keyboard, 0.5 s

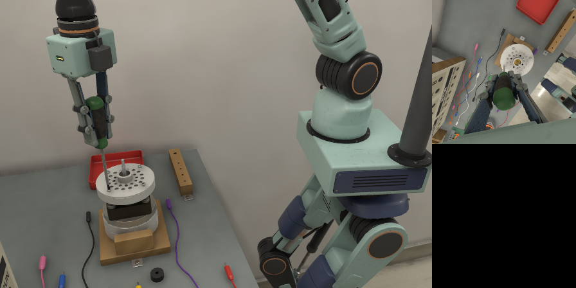R -223 348 641, 0 100 -1, 53 1 85, 26. Base. Camera 642, 0 51 86, 100 0 0

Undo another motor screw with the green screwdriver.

> d1 s2 q60 x26
